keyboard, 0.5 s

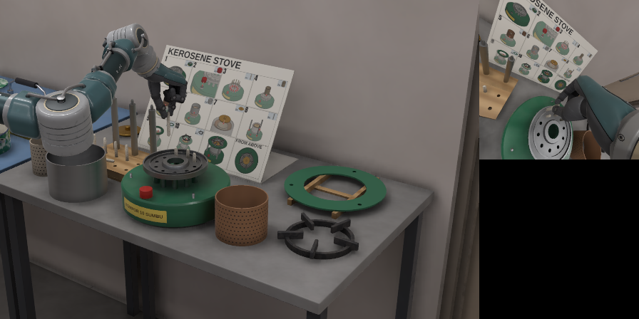R -168 628 1700, 3 100 2, 73 -3 69, 0, tips 15 39 125, 16 57 126, 6 44 67, -10 41 60, -22 40 54. Base. Camera 840, 0 40 91, 100 -1 0

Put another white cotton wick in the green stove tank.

> d56 f9 s67 i1 e7 l1 index 0 -1 0
